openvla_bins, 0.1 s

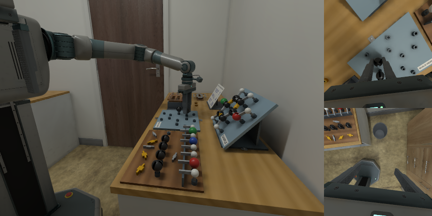R -299 -24 266, 2 96 29, -42 27 -87, 128. L 152 17 953, 3 96 29, -64 24 -73, 31. Base. Camera 337, -2 -96 -29

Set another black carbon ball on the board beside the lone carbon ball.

128 128 128 128 128 128 255 128 128 128 128 128 128 93 128 128 128
